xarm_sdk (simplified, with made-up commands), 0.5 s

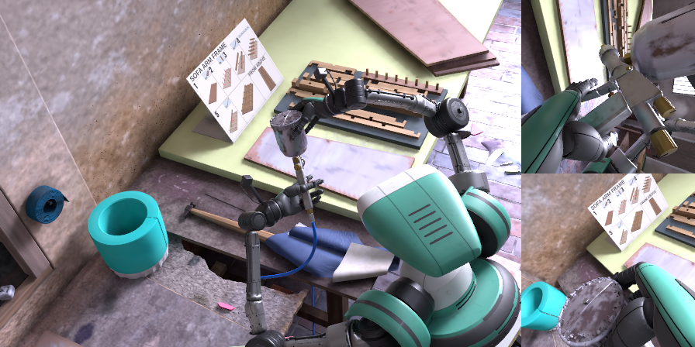R 624 -60 419, 37 75 -55, 76 -58 -28, 76, tips 13 -14 122, 25 76 129, 4 77 126, -20 75 123, -40 58 111. L 479 -5 330, -57 -78 24, -50 57 65, 87, tips 17 -45 122, 30 -141 100, 5 -153 101, -10 -46 114, -22 -44 101. Base. Camera -199 782 1445, 53 -46 -71, -74 -67 -12
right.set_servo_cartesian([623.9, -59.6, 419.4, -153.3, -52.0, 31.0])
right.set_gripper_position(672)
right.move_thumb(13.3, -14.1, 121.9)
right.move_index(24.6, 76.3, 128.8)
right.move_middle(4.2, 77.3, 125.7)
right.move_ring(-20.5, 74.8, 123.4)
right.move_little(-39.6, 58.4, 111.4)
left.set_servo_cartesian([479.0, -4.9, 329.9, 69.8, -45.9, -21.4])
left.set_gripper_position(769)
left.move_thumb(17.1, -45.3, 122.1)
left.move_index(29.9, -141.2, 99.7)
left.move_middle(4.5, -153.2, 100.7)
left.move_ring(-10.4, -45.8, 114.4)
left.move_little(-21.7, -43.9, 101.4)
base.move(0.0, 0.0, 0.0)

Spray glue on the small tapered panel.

right.set_servo_cartesian([657.3, 22.2, 429.1, -173.8, -59.8, 60.9])
right.set_gripper_position(539)
right.move_thumb(15.5, 14.8, 126.8)
right.move_index(22.8, 60.3, 126.7)
right.move_middle(4.3, 64.7, 122.3)
right.move_ring(-17.3, 63.1, 120.7)
right.move_little(-31.0, 52.0, 110.2)
left.set_servo_cartesian([529.1, 37.5, 302.6, 70.0, -59.0, -9.2])
left.set_gripper_position(603)
left.move_thumb(18.8, -62.1, 115.4)
left.move_index(21.9, -134.9, 105.0)
left.move_middle(2.6, -148.7, 106.0)
left.move_ring(-11.5, -42.5, 113.3)
left.move_little(-20.7, -41.3, 100.1)
base.move(-0.1, 0.0, 0.0)
